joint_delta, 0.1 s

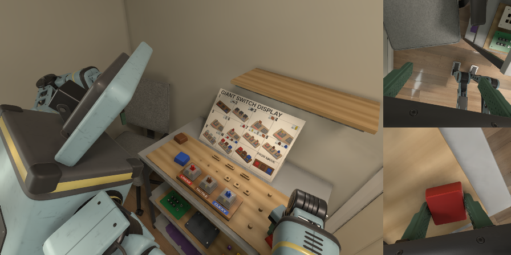R joints 140 85 -103 97 91 -93 32, 445 -550 27, -1 -1 -100, -34 -94 1, 55. L joints 145 71 -89 129 109 -101 61, 383 309 122, 0 0 -100, 0 -100 0, 110. Torso joints 297. Base. Camera 58 -479 658, 61 52 -60, 67 -74 5

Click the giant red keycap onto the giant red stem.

R514496521506507466511489 L500500500500500500500500 B500500500
